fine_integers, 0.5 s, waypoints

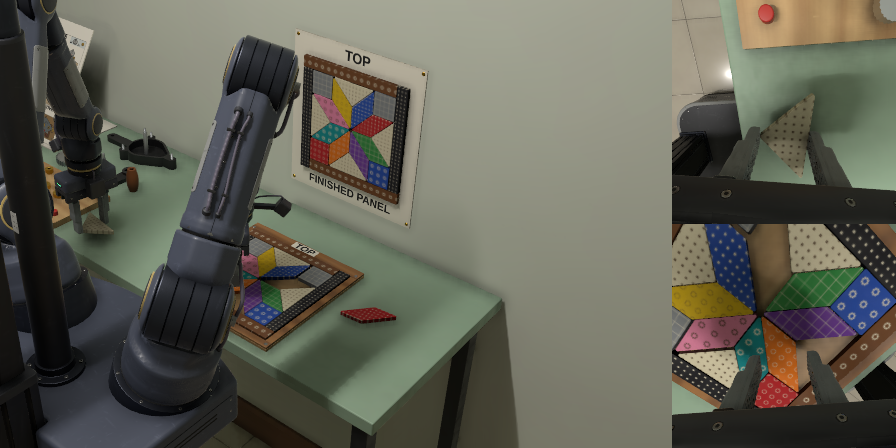R 365 -5 49, 0 1 -100, -71 -71 -1, 45. L 307 337 40, 0 0 -100, 99 -16 0, 47. Camera -583 -903 991, 69 49 -54, 61 -79 5
36494,-480,4906,-28958,12028,8,4513,30749,33694,3951,23868,20395,-57,4713

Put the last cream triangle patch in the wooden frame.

39460,-7127,5756,-29217,11576,-52,4667,31652,23504,6572,30200,8729,-47,4266
